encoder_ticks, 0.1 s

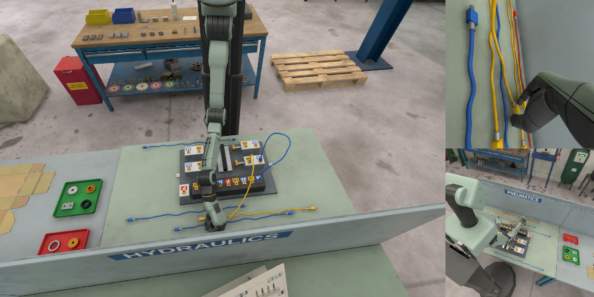R joints 4 22 64 21 -39 -75, 774 -11 20, 44 -34 -83, 66 75 4, 13, tips 20 33 148, 21 79 150, 8 52 89, -13 48 79. Torso joints 745. Base. Camera 1073 67 1033, -62 -4 -79, -5 100 -1
2093,2299,2777,2291,1600,1197,13,20,33,148,21,79,150,8,52,89,-13,48,79,745,0,0,2048

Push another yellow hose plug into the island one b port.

2089,2307,2757,2293,1613,1195,1,21,47,144,23,65,145,8,52,88,-13,49,78,745,0,0,2048
